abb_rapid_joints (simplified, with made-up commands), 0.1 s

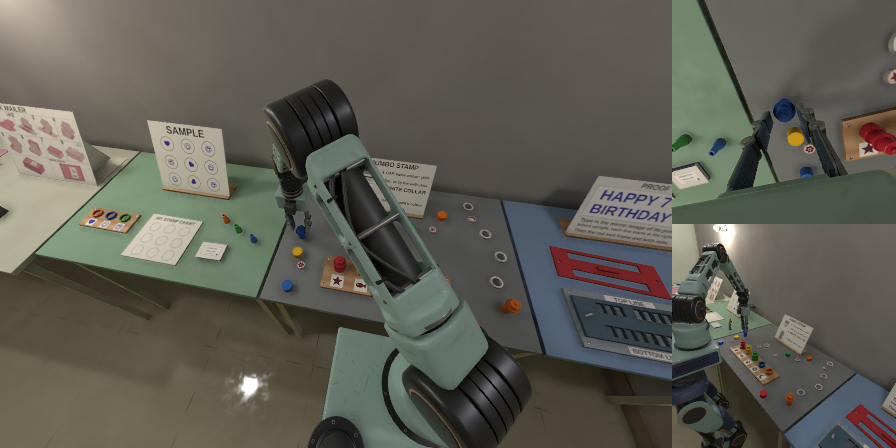R joints -48 55 -10 86 13 40 33, 450 372 73, 0 0 -100, 0 -100 0, 43. Torso joints 405. Base. Camera -9 149 771, 57 11 -81, 19 -98 0
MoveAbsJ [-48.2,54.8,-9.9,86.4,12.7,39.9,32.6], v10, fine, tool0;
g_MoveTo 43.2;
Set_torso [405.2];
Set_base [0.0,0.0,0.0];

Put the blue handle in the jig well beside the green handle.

MoveAbsJ [-48.4,54.9,-10.0,86.9,12.6,38.9,32.7], v20, fine, tool0;
g_MoveTo 3.8;
Set_base [-0.1,0.0,0.0];
